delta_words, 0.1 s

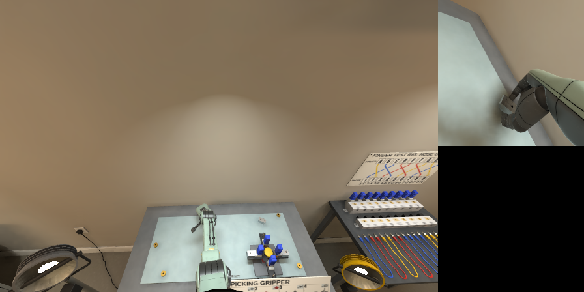R -98 1035 565, 16 98 8, -46 0 89, 23, tips 20 27 148, 20 86 150, 8 52 89, -13 49 80. Base. Camera 1070, 0 60 80, 100 0 0

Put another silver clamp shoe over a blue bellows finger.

R right 0 close 4t500503500i500496500m500500500r500500500 B500500500
